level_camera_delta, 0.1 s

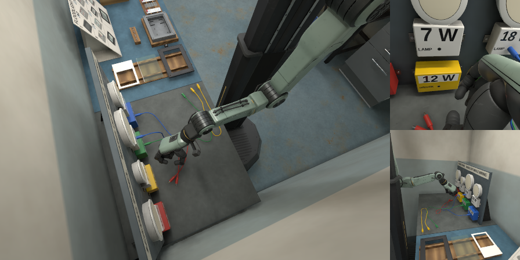R -45 840 180, 3 90 -44, -99 9 10, 12, tips 22 34 128, 23 78 130, 8 52 89, -13 48 80. Base. Camera 946, 6 92 38, 100 -7 0

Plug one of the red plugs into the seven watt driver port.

R510533481500473506501t500500500i501500500m500500500r500500500 B500500500
